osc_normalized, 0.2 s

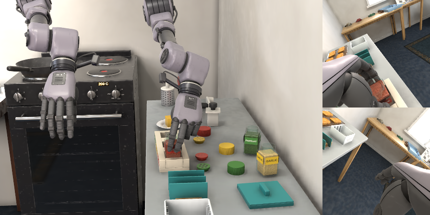R 621 41 984, 0 0 -100, 100 0 0, 96, tips 15 -12 123, 26 105 124, 5 106 125, -16 106 122, -40 102 103. L 575 304 908, -1 -26 -96, -100 2 0, 44, tips 18 -16 125, 23 -75 125, 5 -74 124, -12 -43 56, -28 -40 51. Base. Camera 1681 254 1352, -96 2 -30, 3 100 -2

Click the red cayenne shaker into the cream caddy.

[0.000, 0.000, 0.000, 0.000, 0.000, 0.000, -1.00, 0.000, 0.000, 0.000, 0.000, 0.000, 0.000, 0.000, 0.000, 0.000, 0.000, 0.000, 0.000, 0.000, 0.000, 0.000, 0.000, 0.000, 0.000, 0.000, 0.000, 0.000, -0.18, -0.010, 0.019, 0.000, 0.007, -0.052, -0.003, 0.000, -0.057, 0.003, -0.001, 0.013, 0.038, -0.002, 0.004, 0.024, 0.000, 0.000, 0.000]
